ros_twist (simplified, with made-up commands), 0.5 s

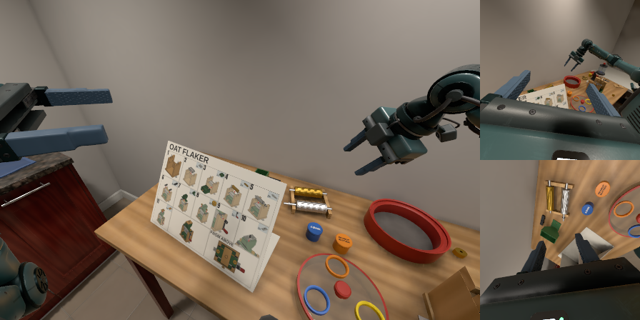R 528 -219 1188, 38 29 -88, -86 -24 -45, 58. L 329 233 1352, 55 -83 -7, -83 -54 -12, 110. Base. Camera 118 13 1436, 82 11 -56, 14 -99 0

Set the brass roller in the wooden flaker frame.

right_twist: {linear: {x: 0.000, y: 0.000, z: 0.000}, angular: {x: 0.00, y: 0.00, z: 0.00}}
right_gripper: {position: 0.058}
left_twist: {linear: {x: 0.000, y: 0.000, z: 0.000}, angular: {x: 0.00, y: 0.00, z: 0.00}}
left_gripper: {position: 0.110}
cmd_vel: {linear: {x: 0.078, y: 0.134}, angular: {z: 0.130}}
